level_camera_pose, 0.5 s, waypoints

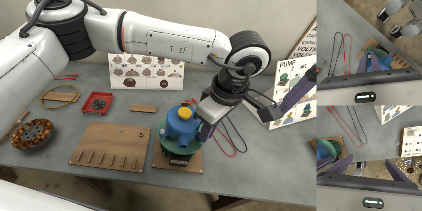R 374 281 205, 0 100 0, 93 0 -37, 128. L 143 377 220, 0 100 0, -78 1 -63, 12. Base. Head 15 48. Camera 559, 0 74 67, 100 0 0
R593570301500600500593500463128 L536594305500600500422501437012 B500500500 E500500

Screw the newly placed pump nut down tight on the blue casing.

L534594305500600500401500512027 E501500
